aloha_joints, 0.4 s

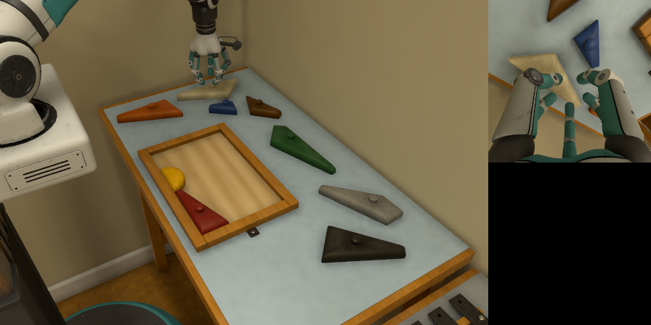R joints -34 62 68 0 51 -132, 610 377 91, -1 -1 -100, -97 24 1, 48, tips 0 -32 147, 31 -10 147, 19 26 147, -19 26 147, -31 -10 147. Torso joints 830. Base. Camera 113 -744 763, 37 67 -65, 87 -49 -2
[-0.600, 1.077, 1.180, -0.003, 0.896, -2.301, 0.30, 0.000, -0.032, 0.147, 0.031, -0.010, 0.147, 0.019, 0.026, 0.147, -0.019, 0.026, 0.147, -0.031, -0.010, 0.147, 0.830, 0.000, 0.000, 0.000]

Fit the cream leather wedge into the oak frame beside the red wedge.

[-0.627, 1.235, 0.937, -0.003, 0.963, -2.415, 0.30, 0.000, -0.032, 0.146, 0.031, -0.009, 0.146, 0.019, 0.026, 0.147, -0.018, 0.025, 0.147, -0.031, -0.010, 0.147, 0.830, 0.000, 0.000, 0.000]
